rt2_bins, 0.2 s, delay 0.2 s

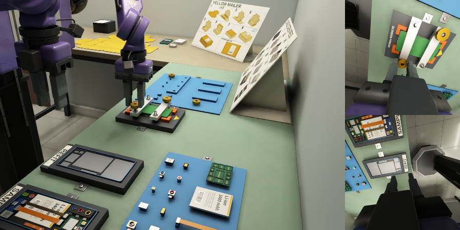R 380 -268 157, 0 0 -100, -100 0 0, 33. L 456 -28 66, 0 0 -100, 99 12 0, 27. Base. Camera 785 -702 411, -27 85 -46, 95 32 4

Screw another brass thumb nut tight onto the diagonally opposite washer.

0 128 128 128 128 128 128 165 128 128 127 128 128 107 255 128 128 128
